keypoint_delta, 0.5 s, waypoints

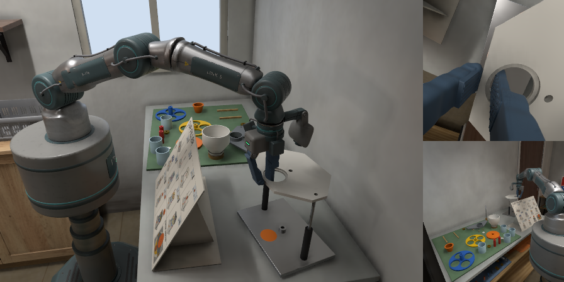R 143 500 687, 4 100 1, 93 -4 37, 16. Base. Camera 733, -1 49 87, 100 1 0

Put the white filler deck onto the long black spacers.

R498511500517499506487500494 B500500500
